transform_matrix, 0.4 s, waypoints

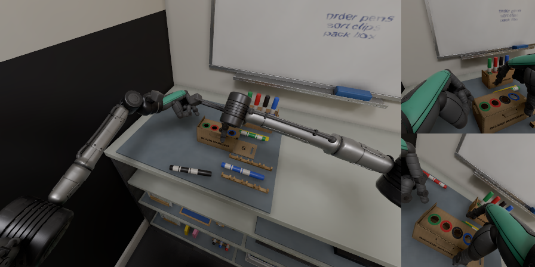R 588 -112 93, 20 3 -98, 90 -41 17, 90, tips 15 -7 124, 23 96 127, 6 100 126, -10 40 64, -21 40 57. L 640 -5 112, -2 -67 -74, -84 41 -35, 0, tips 21 -44 80, 17 -48 125, 6 -43 75, -10 -40 66, -23 -39 59. Base. Head -2 36. Camera 146 -2 490, 72 -3 -69, -3 -100 1
right matrix: 0.396 0.897 0.196 0.588 0.912 -0.409 0.030 -0.112 0.107 0.167 -0.980 0.093; gripper: 0.090; thumb: 0.015 -0.007 0.124; index: 0.023 0.096 0.127; middle: 0.006 0.100 0.126; ring: -0.010 0.040 0.064; little: -0.021 0.040 0.057
left matrix: -0.543 -0.840 -0.021 0.640 -0.614 0.413 -0.673 -0.005 0.574 -0.352 -0.739 0.112; gripper: 0.000; thumb: 0.021 -0.044 0.080; index: 0.017 -0.048 0.125; middle: 0.006 -0.043 0.075; ring: -0.010 -0.040 0.066; little: -0.023 -0.039 0.059
base: 0.000 0.000 0.000
head: -0.035 0.632

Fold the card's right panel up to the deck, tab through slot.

right matrix: 0.255 0.846 0.468 0.555 0.894 -0.391 0.220 -0.191 0.369 0.362 -0.856 0.083; thumb: 0.015 -0.008 0.124; index: 0.024 0.100 0.126; ring: -0.010 0.040 0.066; little: -0.021 0.039 0.059
left matrix: -0.500 -0.865 0.034 0.618 -0.810 0.454 -0.371 -0.044 0.306 -0.214 -0.928 0.112; thumb: 0.022 -0.044 0.080; middle: 0.007 -0.043 0.074
